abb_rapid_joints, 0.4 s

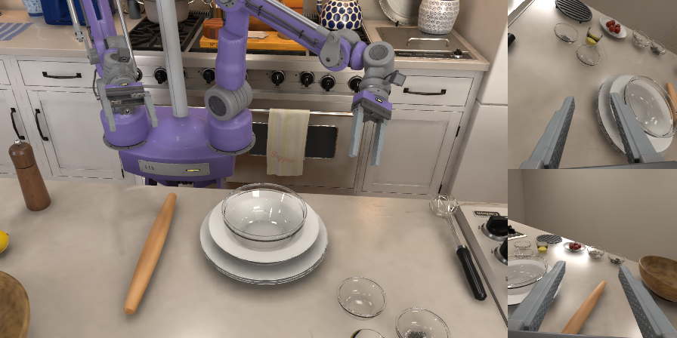R joints -27 -24 109 73 -2 99, 421 43 242, 90 43 -11, 44 -90 7, 72. L joints 59 7 105 61 72 134, 402 523 176, 80 -16 -58, 17 -86 48, 48. Torso joints 290. Camera 1188 346 661, -83 -6 -56, -8 100 1
T_ROB_R: MoveAbsJ [-27.0,-24.2,108.6,73.4,-1.8,99.4], vmax, fine, tool0;
T_ROB_R: g_MoveTo 72.3;
T_ROB_L: MoveAbsJ [59.3,7.0,105.3,60.8,72.1,133.8], vmax, fine, tool0;
T_ROB_L: g_MoveTo 48.1;
Set_torso [290.2];

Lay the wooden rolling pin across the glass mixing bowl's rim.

T_ROB_R: MoveAbsJ [-36.3,-10.2,116.3,115.9,-25.4,65.6], vmax, fine, tool0;
T_ROB_R: g_MoveTo 69.9;
